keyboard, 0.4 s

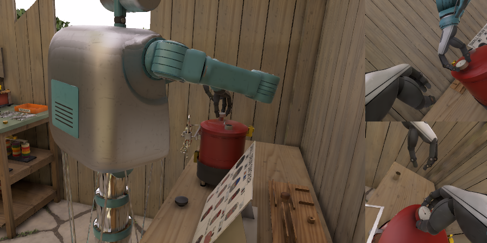R 186 306 1239, 1 100 0, 68 -1 73, 33, tips 13 22 124, 24 69 125, 4 71 124. L 184 266 1390, 44 87 -25, -75 50 43, 21, tips 15 -29 125, 21 -64 125, 4 -65 125. Base. Camera 1401, 2 27 96, 100 -6 0

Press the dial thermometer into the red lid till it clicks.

R> f4 s1 x15
